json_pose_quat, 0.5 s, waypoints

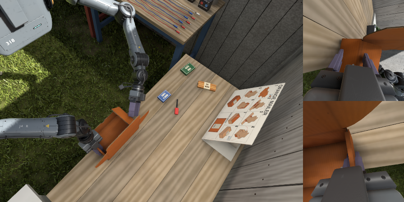R 641 -130 26, 46 2 -89, -1 -100 -3, 13. L 646 114 84, 48 -75 -46, 0 -52 85, 62. Base. Camera 893 -192 1025, -21 41 -89, 77 63 10
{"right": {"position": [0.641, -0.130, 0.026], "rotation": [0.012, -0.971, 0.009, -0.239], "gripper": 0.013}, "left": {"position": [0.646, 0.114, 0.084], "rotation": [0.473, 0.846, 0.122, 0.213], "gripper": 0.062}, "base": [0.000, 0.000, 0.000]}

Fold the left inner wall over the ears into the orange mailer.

{"right": {"position": [0.638, -0.128, 0.018], "rotation": [0.000, -0.971, -0.001, -0.240], "gripper": 0.004}, "left": {"position": [0.647, 0.082, 0.074], "rotation": [0.288, 0.926, 0.073, 0.232], "gripper": 0.059}}
